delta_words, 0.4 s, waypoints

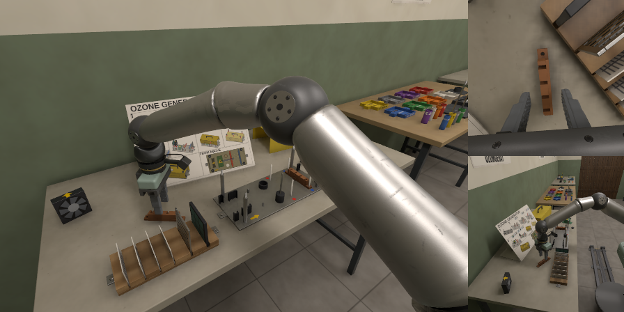R -212 452 507, 0 100 -1, -6 -1 -100, 41. Base. Camera 511, -1 51 86, 100 1 0

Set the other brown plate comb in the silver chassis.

R down 41 B500500500
